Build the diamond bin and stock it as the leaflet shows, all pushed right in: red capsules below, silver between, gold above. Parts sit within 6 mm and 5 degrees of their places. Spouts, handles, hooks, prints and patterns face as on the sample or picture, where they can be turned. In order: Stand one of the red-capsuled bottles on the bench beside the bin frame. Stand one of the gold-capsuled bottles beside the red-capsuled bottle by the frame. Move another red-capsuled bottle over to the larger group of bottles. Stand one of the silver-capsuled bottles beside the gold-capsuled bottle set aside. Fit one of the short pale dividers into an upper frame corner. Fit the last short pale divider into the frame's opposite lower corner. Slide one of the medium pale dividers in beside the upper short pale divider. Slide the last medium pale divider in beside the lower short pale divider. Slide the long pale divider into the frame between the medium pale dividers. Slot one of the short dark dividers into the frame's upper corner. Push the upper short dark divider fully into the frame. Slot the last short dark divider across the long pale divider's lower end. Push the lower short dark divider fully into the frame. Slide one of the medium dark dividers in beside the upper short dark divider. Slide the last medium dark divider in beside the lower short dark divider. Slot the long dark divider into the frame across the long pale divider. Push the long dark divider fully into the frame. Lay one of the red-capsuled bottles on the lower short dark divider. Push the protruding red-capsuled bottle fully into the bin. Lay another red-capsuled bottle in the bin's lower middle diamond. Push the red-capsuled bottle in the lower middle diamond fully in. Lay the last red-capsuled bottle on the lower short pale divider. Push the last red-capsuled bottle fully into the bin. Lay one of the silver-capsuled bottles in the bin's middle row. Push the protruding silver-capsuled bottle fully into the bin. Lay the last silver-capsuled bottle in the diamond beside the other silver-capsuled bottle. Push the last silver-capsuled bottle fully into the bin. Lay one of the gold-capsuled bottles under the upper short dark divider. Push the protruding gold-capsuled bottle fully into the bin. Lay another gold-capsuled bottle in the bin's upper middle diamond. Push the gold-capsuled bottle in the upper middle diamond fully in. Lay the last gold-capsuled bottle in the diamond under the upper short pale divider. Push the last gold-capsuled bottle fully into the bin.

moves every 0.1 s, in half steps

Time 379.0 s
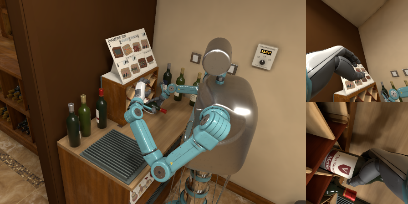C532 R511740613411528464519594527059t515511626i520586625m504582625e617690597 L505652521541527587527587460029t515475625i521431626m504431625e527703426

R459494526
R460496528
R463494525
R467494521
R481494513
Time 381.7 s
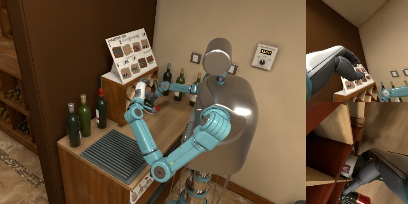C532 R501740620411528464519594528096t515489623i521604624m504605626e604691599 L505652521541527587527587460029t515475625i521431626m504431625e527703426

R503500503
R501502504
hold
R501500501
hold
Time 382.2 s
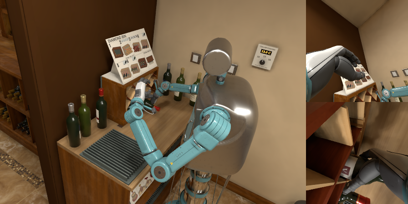C532 R501741620411528464519594528096t515489623i521604624m504605626e604691600 L505652521541527587527587460029t515475625i521431626m504431625e527703426

R513498499
R533496493
R552492488e555492496
R570490482e572488491
R578490474500504506500e588488478
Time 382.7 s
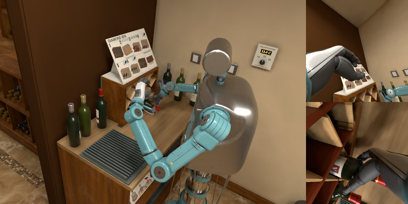C532 R512739618411528465519594528096t515489623i521604624m504605626e616689599 L505652521542527587527587460029t515475625i521431626m504431625e526703426

R581488463503510514500e600494456
R578486454504514521500e603504431
R571486450507518527500
R566488447508518528500
R564486446507520530500
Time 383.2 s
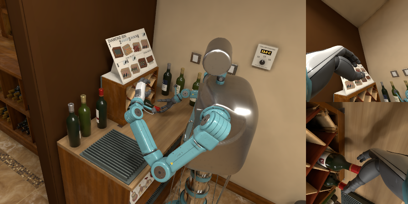C532 R532735607403512478504595531096t515489623i521604624m504605626e642690580 L505652521542527587527587460029t515475625i521431626m504431625e527703426

R557486450505520528500
R549488455507518527500
R534490464507518527500
R522492471505518526500
R512492478505516526500
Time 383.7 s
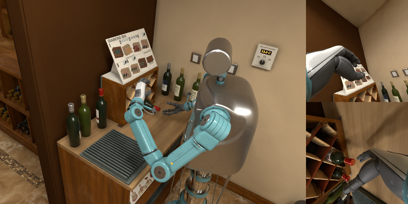C532 R543731597401488496487592537096t515489623i521604624m504605626e654688559 L505651521542527587527587460029t515475625i521431626m504431625e527703426

R506492480507516524500
R503494486505514520500
R502494487503512517500
R502494493503508511500
R500496497
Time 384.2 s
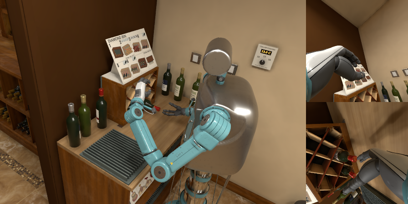C532 R545728593405471507476587543096t515489623i521604624m504605626e655685563 L505652521541527587527587460029t515475625i521431626m504431625e527703426

hold
hold
R500500500
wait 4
R500502500
hold
hold
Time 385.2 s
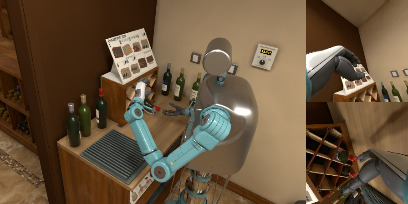C532 R545728593405470507476587544096t515489623i521604624m504605626e655685563 L505652521541527587527587460029t515475625i521431626m504431625e527703426

hold
R486500508
R474500517
R464500524
R459500526
